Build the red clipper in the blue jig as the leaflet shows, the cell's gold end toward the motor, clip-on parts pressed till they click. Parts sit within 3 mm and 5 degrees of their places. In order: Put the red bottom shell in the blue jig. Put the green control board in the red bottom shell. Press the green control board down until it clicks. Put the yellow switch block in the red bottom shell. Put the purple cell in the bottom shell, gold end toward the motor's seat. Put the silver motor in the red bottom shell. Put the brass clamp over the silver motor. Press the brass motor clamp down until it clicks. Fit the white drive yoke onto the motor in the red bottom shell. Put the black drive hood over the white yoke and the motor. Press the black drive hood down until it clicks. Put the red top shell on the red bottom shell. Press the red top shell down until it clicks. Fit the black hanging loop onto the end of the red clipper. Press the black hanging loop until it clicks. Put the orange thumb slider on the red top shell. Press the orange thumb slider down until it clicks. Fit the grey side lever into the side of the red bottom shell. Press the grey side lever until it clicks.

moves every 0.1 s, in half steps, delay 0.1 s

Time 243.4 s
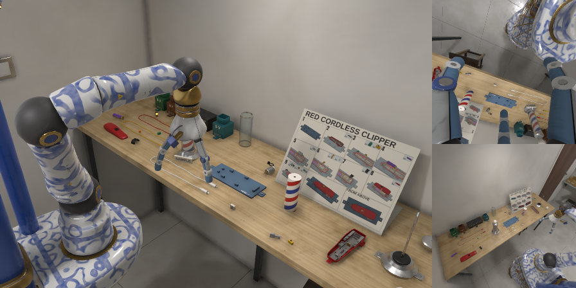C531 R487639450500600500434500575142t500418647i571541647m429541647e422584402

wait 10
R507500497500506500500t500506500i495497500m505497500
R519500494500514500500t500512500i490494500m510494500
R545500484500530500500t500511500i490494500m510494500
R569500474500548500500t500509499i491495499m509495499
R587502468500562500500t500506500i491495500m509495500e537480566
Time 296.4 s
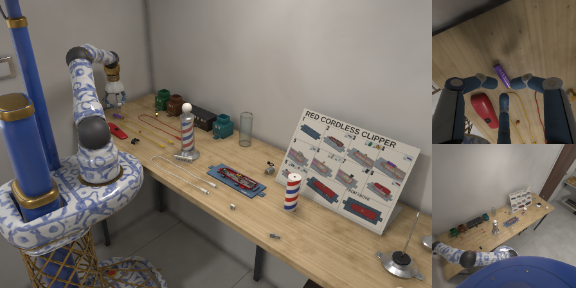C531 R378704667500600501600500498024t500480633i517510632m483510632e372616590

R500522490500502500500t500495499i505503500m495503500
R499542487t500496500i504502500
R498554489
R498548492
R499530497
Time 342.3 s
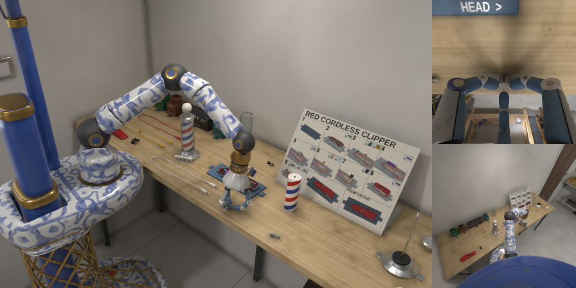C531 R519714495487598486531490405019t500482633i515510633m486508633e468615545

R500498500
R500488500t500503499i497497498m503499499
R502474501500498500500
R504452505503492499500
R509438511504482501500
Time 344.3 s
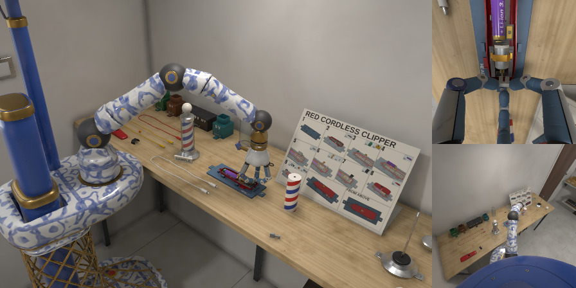C531 R542707524500600500595500532016t500482632i515509633m490506631e468612537

hold
hold
R498500499495498504500
R496502499489498509500
R496504499488498511500
R497506498488498511500
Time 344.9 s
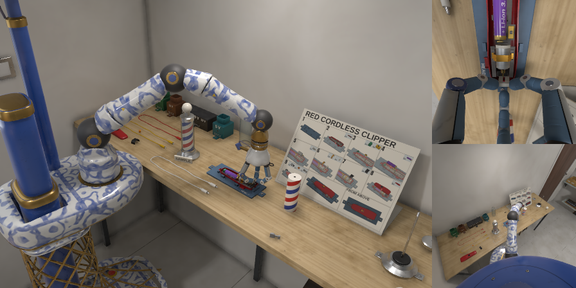C531 R541707524497600496594504533016t500482632i515509633m490506631e469614539

R497508498
R500508500
R500508500
R500510500
R500508500
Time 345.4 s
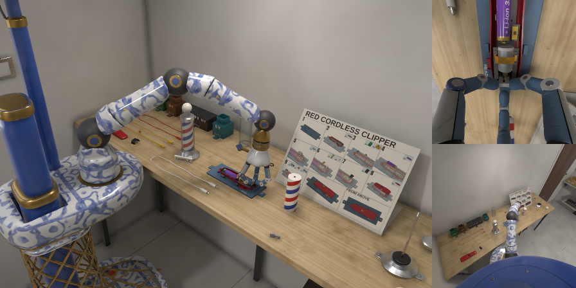C531 R541709524492599491594510533016t500482632i515509633m490506631e471617541

R500506500
R503502499
R504502501
R503502499505500496500
R498502499510500492500
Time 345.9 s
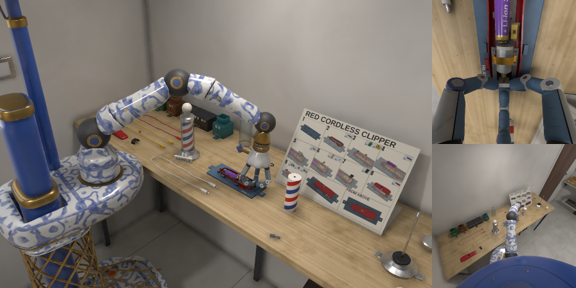C531 R541711524492599491594510533016t500482632i515509633m490506631e471618540

R494504498512500489500
R493506500512500489500
hold
hold
hold
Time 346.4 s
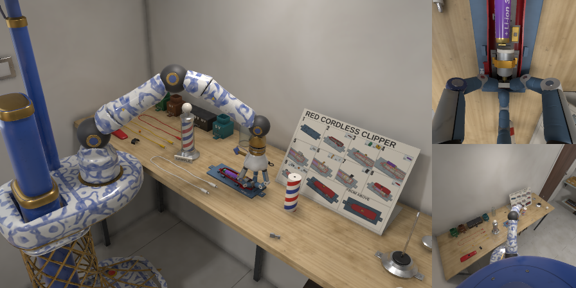C531 R540712524500600500594500534016t500482632i515509633m490506631e469613537

R500494500
R500488500
R500486500
R500486500
hold
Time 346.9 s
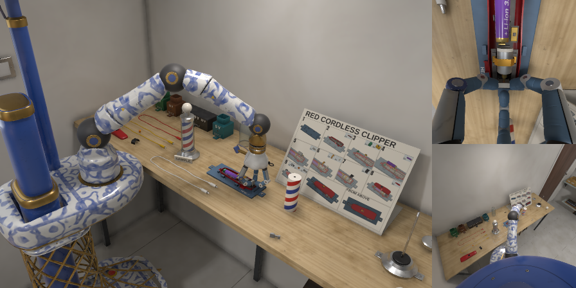C531 R540710524500600500594500534016t500482632i515509633m490506631e468612537

hold
hold
R500488500
R497476498
R489468488502500501500
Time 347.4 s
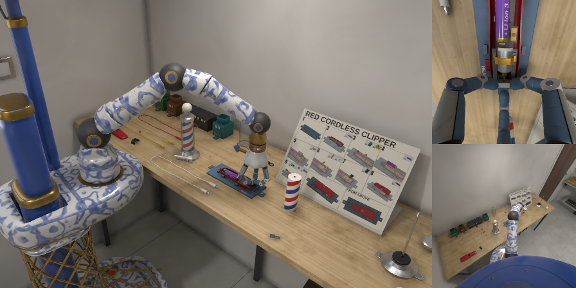C531 R540708524500600500594501534016t500482632i515509633m490506631e468612537

R478470475504500505500
R460480453509500511500
R441492433513500516500
R437500425512500518500
R441506433510500517500
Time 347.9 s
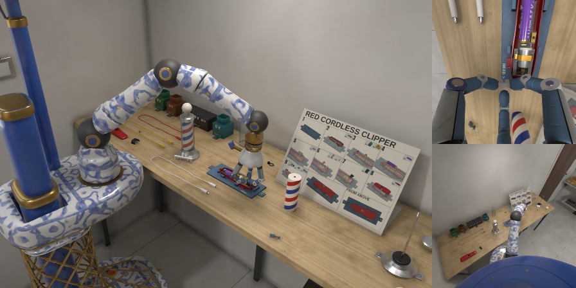C531 R532702514493600506594505534016t500482632i515509633m490506631e465606530

R458520452508500513500
R476536471504500508500
R491552489502500504500e520524499
R497558498e522528503
R500544500
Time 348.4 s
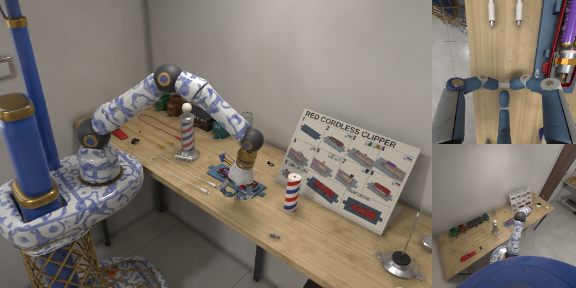C531 R522709503483598512593512534016t500482632i515509633m490506631e467608523

R500526500
hold
hold
R500500500
hold
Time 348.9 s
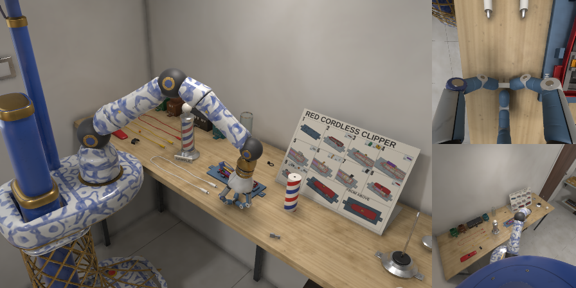C531 R522716503483598512593512534016t500482632i515509633m490506631e469611523

Rt500502499i498497498
Rt500501500i499499500
Rt500499500i501500500
Rt500498500i501501500m499501500
Rt500497500i502501500m498501500
Rt500497500i503502500m497502500
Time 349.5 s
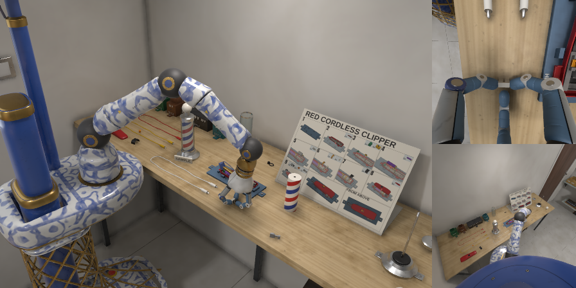C531 R522716503483598512593512534018t500480632i516510633m489507631e469611523

Rt500496500i504502500m493504501
Rt500498500m493504501
Rm494503502
hold
R500496500498500499500m498501501
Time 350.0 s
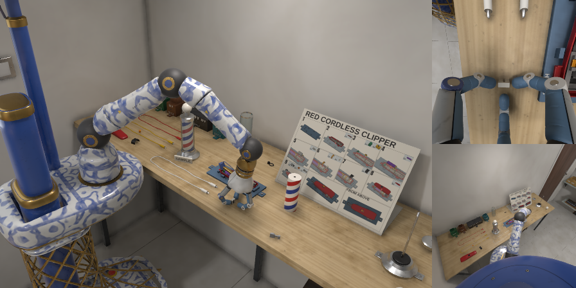C531 R522716503483598512593512534030t500477632i520512633m482511632e469611523

R499484502494500491500
R498472503488500482500
R498464503484500477500
R499466502483500479500
R497480501489500488500
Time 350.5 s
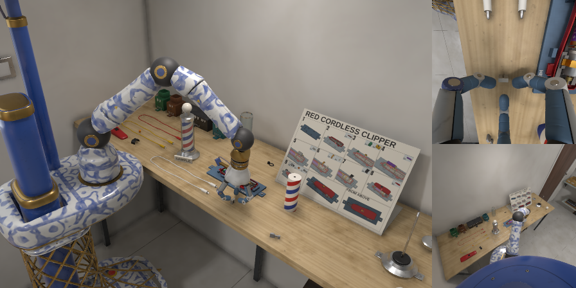C531 R522710503497600503594502533031t500477632i520512633m480512633e463604527

hold
hold
hold
R500500500495502494500
R501504498489502488500
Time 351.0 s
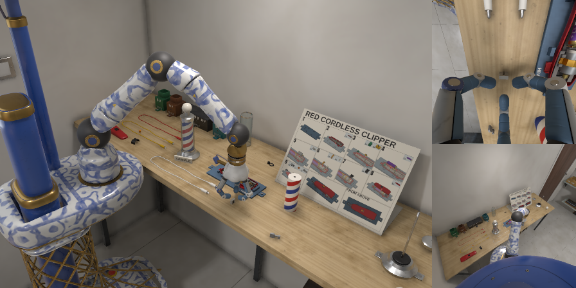C531 R522709503501600499594500533031t500477632i520512633m480512633e460600529

R498514499485502483500
R498526499482502480500
R500526500487502487500
R500518500495502494500
hold
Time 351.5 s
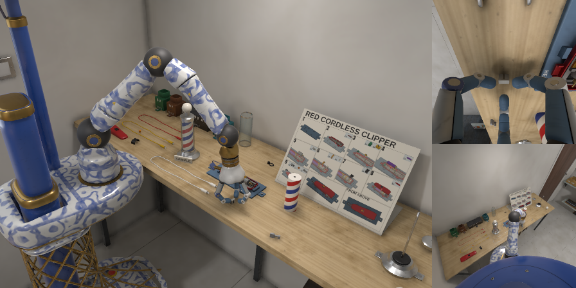C531 R522713503514598488594491532031t500477632i520512633m480512633e457598535

R500502500
R500500500
hold
Rt500503500i497498499m502498500
Rt500505500i495497499m504497500
Rt500505500m504497500
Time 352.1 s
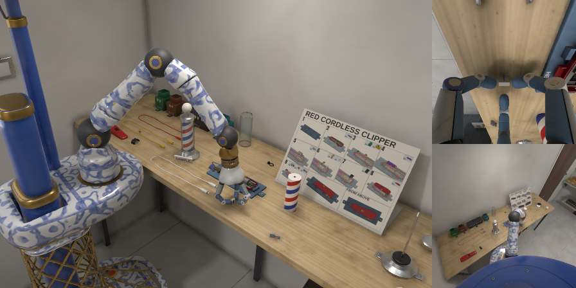C531 R522714503514598487594490532028t500478632i519511633m481511633e458599535

Rt500504500i496497500m505498500
Rt500503500i496498500m505498500
Rt500499499i499499499m502499499
R500498500t500501498i497497497m502499497
R500486500m501499498
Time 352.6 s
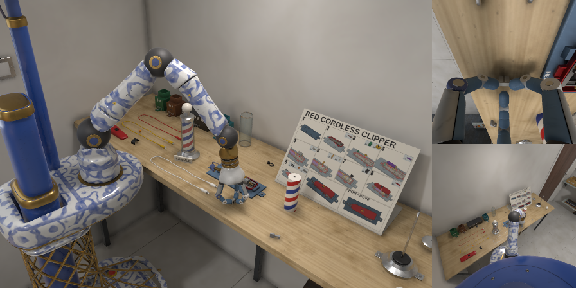C531 R522714503514598487594490532018t500481633i515509633m487508632e458599535

R500470500t500504499i497497499m502498499
R502450501i497497499
R507436507501500503500
R524452526504500505500i497496498m501500500
R547476549508500510500
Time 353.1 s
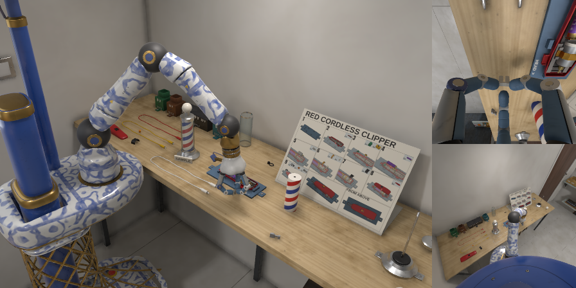C531 R523703504514598488594491532016t500482633i514510633m489506631e453595535

R569492569511500515500
R578500578515500517500
R562514565514500512500
R543524544510500507500
R520528524507500505500
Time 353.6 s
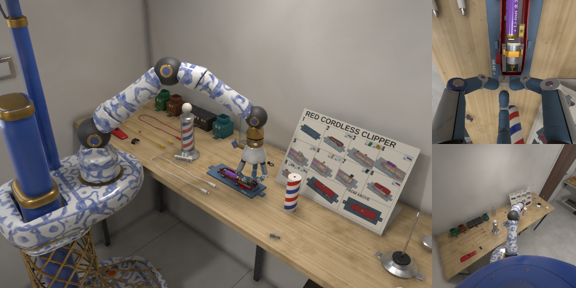C531 R539703521501600498595500531016t500482633i514510633m490506631e464607537

R507526507i497495497
R502516501
R500504500
hold
hold
R500500500498498499500
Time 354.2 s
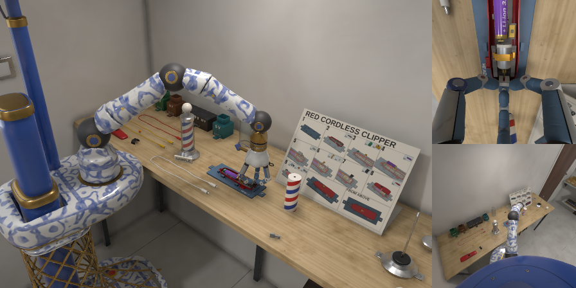C531 R541707523500600500595500531016t500482633i514510633m490506631e468612537

R500500500495494504500
R501502503492492509500
R501504503488490511500
R501504503489488509500
R499504502494492505500i498494497
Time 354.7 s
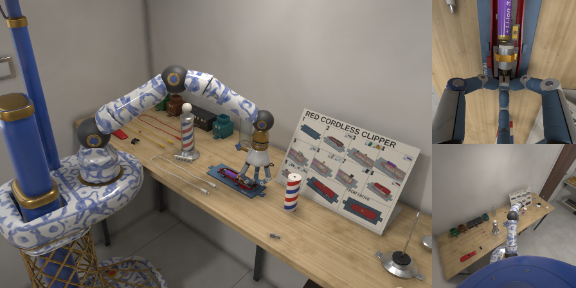C531 R541708524495600494593507536016t500482633i514510633m490506631e470615539

R500506500498498503500
R500508500
R500510500
R500510500
R500498500
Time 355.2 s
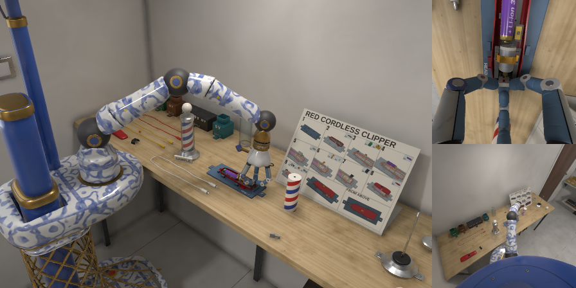C531 R541709524492599491591511539016t500482633i515509633m490506631e471617540

hold
hold
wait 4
R500502500
R497504501
R497504501
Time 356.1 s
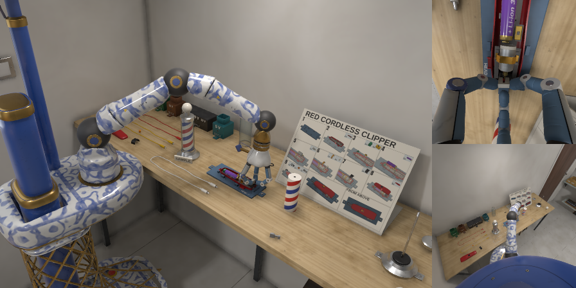C531 R541709524492599491591511539016t500482633i515509633m490506631e471617540

R500504500
R503504499
R504502501501500498500
R503500499506500495500
R498502499510500490500
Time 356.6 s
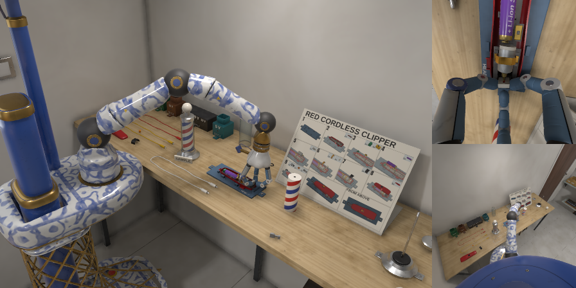C531 R541710524493599491592510539016t500482633i515509633m490506631e471618540

R494504498512500489500
R493504500511500491500
hold
R499500502
hold
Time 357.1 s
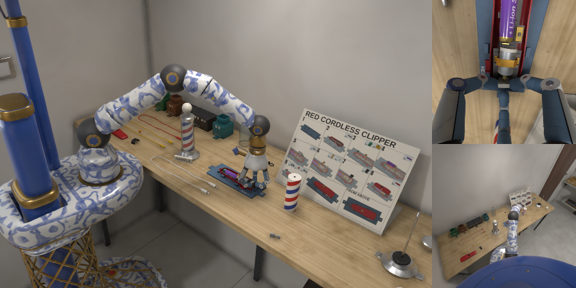C531 R540711524500600499592500539016t500482633i515509633m490506631e469613537

hold
R500498500
R500496500
R500496500
hold
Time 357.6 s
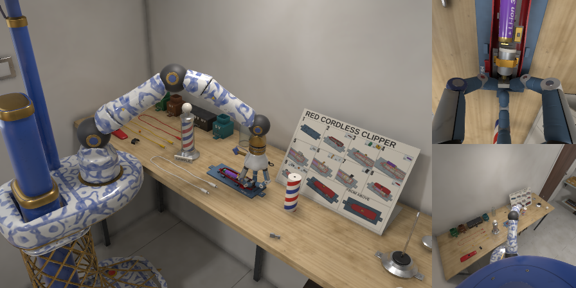C531 R540711524500600499592500539016t500482633i515509633m490506631e469613537

hold
hold
R500498500493502495500
R499498502486502493500
R498496503481502492500
R499496502481504492500
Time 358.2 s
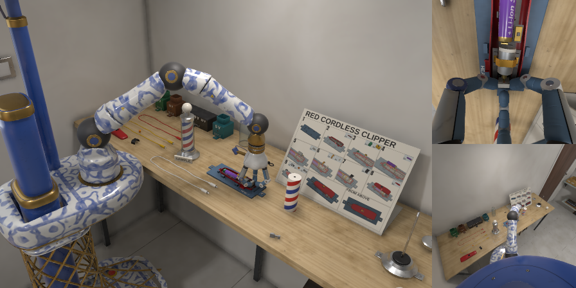C531 R540711524503600495592500539016t500482633i515509633m490506631e467612540

R499498502481504492500
R498498503481504492500
R498498503481504492500
R499498502482502490500
R500500500
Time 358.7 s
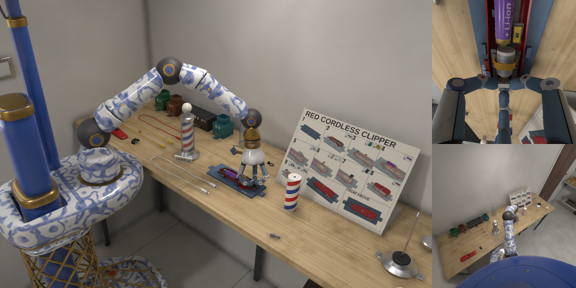C531 R540710524510597478594499535016t500482633i515509633m490506631e464611549

R499504502496500499500i497496498
R499504502
R499502504500500500500
R499502502506500495500
R498504499508500491500
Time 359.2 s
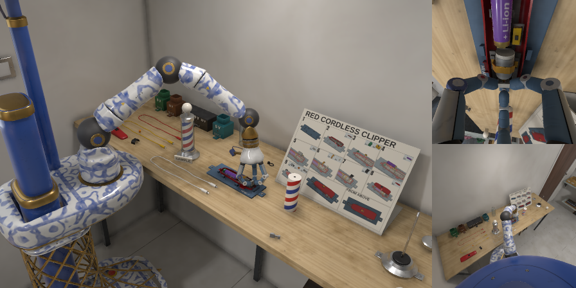C531 R540710524512595473594498535016t500482633i515509633m490506631e462611553

R501504496511500491500
R502504494511500491500
R502504494507500493500
hold
R500500500
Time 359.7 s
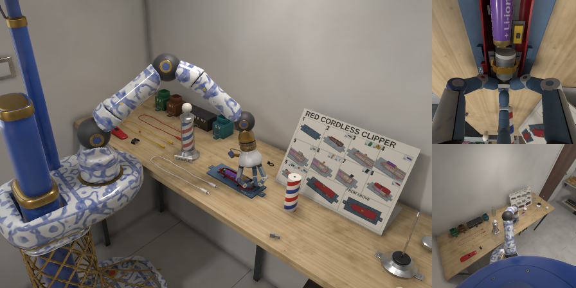C531 R540711524520596481593488535016t500482633i515509633m490506631e461607548

hold
hold
hold
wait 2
Rt500502498i498496498
Rt500501499i499499499
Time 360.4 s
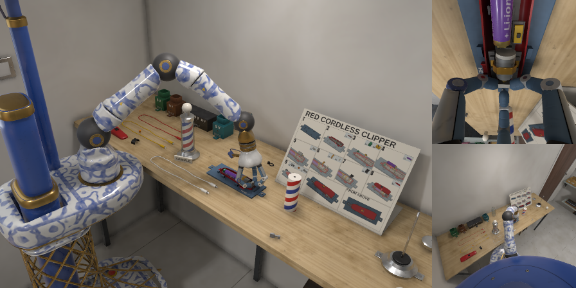C531 R540711524520596481593488535016t500482633i515509633m490506631e461607548

Rt500499500i501500500
Rt500499500i501501500m499501500
Rt500498500i502501500m498501500
Rt500497500i503502500m497502500
Rt500494500i505503500m494503500
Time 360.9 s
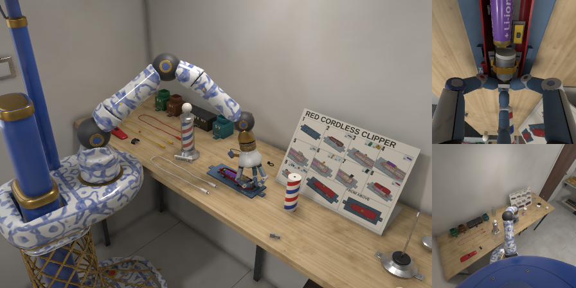C531 R541711524520596481593488535019t500480633i516510632m488507631e461607548

Ri506503500m493504501
Rt500495501i506502501m494503502
Rt500497501
R500500500501500503500i504501502m498501501
R500486500509500511500
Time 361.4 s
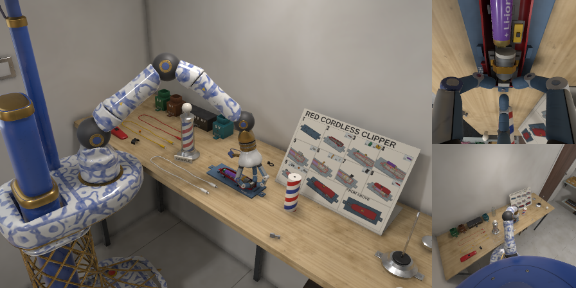C531 R541711524520596481593488535031t500476632i521512632m481511632e461607548

R501470498520500521500
R503464495525500524500t500501500i499500500
R503468495525500524500t500502500i497499500
R501480498518500517500
hold
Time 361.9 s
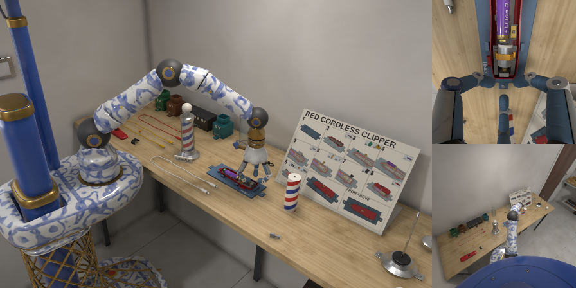C531 R541704524501600498594499534032t500476633i522512633m480511632e466609538

R500498500
hold
R500500500t500498499i502501499m497502500
R496500509t500494499i506503499m493504500
R490500525t500494500
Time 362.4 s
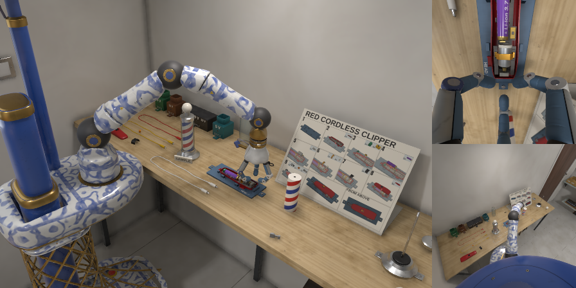C531 R540704524500600500594500533034t500475632i521512633m479512632e467610536

R480498557500498500500i504502500m496502500
R468498592
R459500617500496500500
R452500630
R448500632499496502500
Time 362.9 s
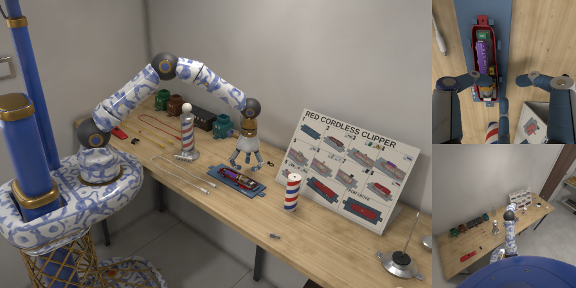C531 R532704546500600500593500536045t500470633i526515632m474515632e461605545

R447498631499496502500
R446498625502496501500
R442500620502496501500e458494554
R437500617502496501500
R433500612500496500500
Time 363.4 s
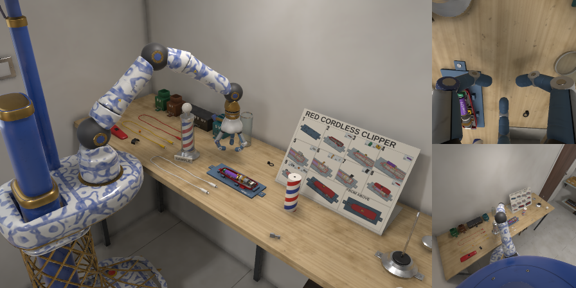C531 R517704580500600499592500539045t500470633i526515632m474515632e450602560

R428500601500496500500
R423500595500496500500
R420498586502496501500
R412498578502496501500
R403500567502496501500
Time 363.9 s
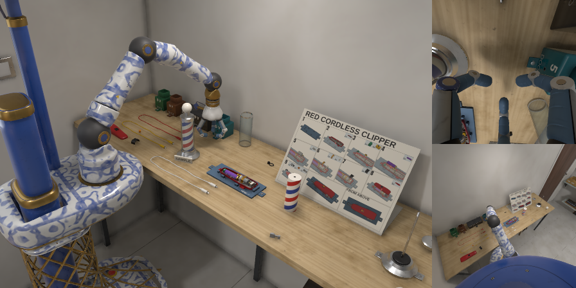C531 R497704605500600500591500542045t500470633i526515632m474515632e437600570

R396500557500496500500
R389498542499496502500
R382498531499496502500
R372500517502496501500
R364500504502496501500
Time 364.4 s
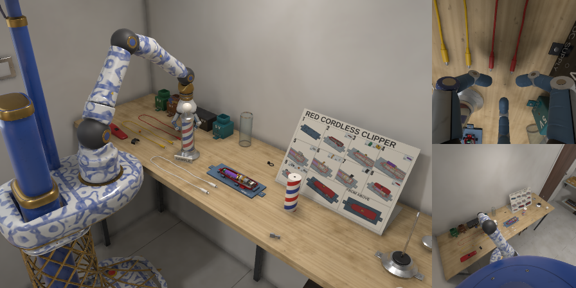C531 R467704617500600499589500545045t500470633i526515632m474515632e421594572

R351498488499496502500
R343498475499496502500
R345498461499496502500
R356500452499496502500e441470448
R396512460
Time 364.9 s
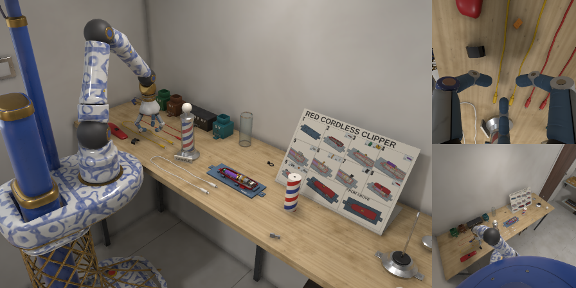C531 R426704611500600500587500548045t500470633i526515632m474515632e403584561

R439524475499498502500
R477530491
R492526497
R498516499
hold
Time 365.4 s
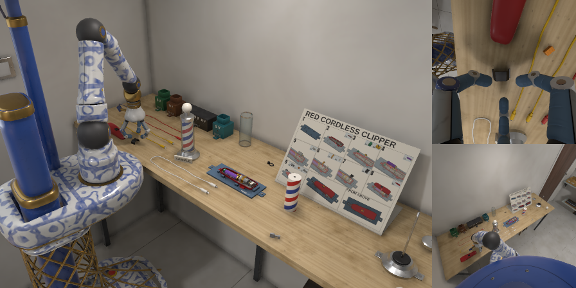C531 R414710606500600500587500550045t500470633i526515632m474515632e397583560

hold
hold
R502512494500498500500
R503524488500496500500
R501528491500496500500
R499524497
